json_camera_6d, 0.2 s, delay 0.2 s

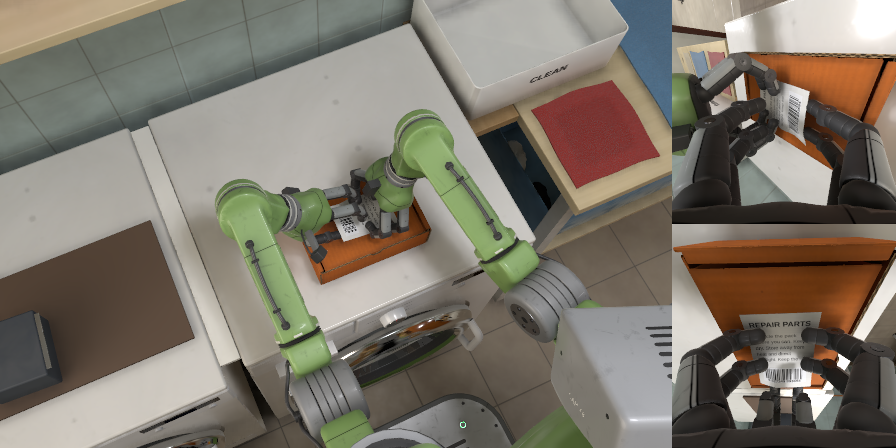R 63 -20 1305, -28 43 86, 39 87 -30, 35, tips 18 -25 131, 18 25 130, -18 26 130, -18 -26 130. L 15 -12 1264, 61 3 79, -69 52 51, 43, tips 18 31 145, 18 -28 147, -18 -27 146, -18 31 145. Base. Camera 1274, 0 -37 -93
{"right": {"position": [0.063, -0.020, 1.305], "rotation": [0.874, -0.253, 0.414, 0.394, 0.867, -0.303], "gripper": 0.035, "thumb": [0.018, -0.025, 0.131], "index": [0.018, 0.025, 0.130], "middle": [-0.018, 0.026, 0.130], "ring": [-0.018, -0.026, 0.130]}, "left": {"position": [0.015, -0.012, 1.264], "rotation": [0.397, 0.852, -0.342, -0.685, 0.523, 0.507], "gripper": 0.043, "thumb": [0.018, 0.031, 0.145], "index": [0.018, -0.028, 0.147], "middle": [-0.018, -0.027, 0.146], "ring": [-0.018, 0.031, 0.145]}, "base": [0.000, 0.000, 0.000]}

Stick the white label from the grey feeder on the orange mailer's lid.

{"right": {"position": [0.064, -0.017, 1.312], "rotation": [0.872, -0.251, 0.420, 0.397, 0.865, -0.307], "gripper": 0.040, "thumb": [0.018, -0.027, 0.132], "index": [0.018, 0.029, 0.134], "middle": [-0.018, 0.026, 0.131], "ring": [-0.018, -0.026, 0.131]}, "left": {"position": [0.015, -0.013, 1.263], "rotation": [0.397, 0.853, -0.339, -0.718, 0.519, 0.464], "gripper": 0.050, "thumb": [0.018, 0.036, 0.145], "index": [0.018, -0.024, 0.145], "middle": [-0.018, -0.023, 0.145], "ring": [-0.018, 0.034, 0.145]}, "base": [0.000, 0.000, 0.000]}
